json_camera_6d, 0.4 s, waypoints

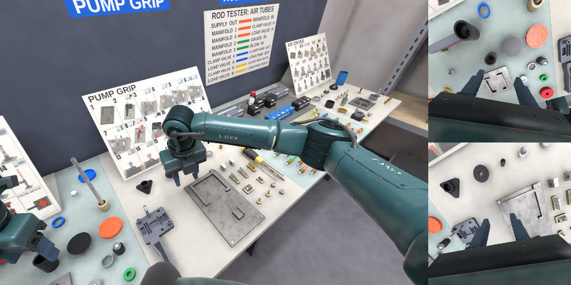R -82 104 569, -3 71 71, 89 -31 35, 44. L -366 228 391, 0 76 65, 100 -4 5, 66. Base. Camera 538, 0 -76 -65
{"right": {"position": [-0.082, 0.104, 0.569], "rotation": [-0.462, -0.636, 0.618, 0.886, -0.308, 0.346], "gripper": 0.044}, "left": {"position": [-0.366, 0.228, 0.391], "rotation": [-0.064, -0.651, 0.756, 0.998, -0.040, 0.050], "gripper": 0.066}, "base": [0.000, 0.000, 0.000]}

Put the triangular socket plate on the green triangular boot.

{"right": {"position": [-0.221, 0.107, 0.621], "rotation": [-0.488, -0.666, 0.565, 0.871, -0.328, 0.367], "gripper": 0.044}, "left": {"position": [-0.366, 0.228, 0.391], "rotation": [-0.064, -0.651, 0.756, 0.998, -0.041, 0.049], "gripper": 0.066}, "base": [0.000, 0.000, 0.000]}
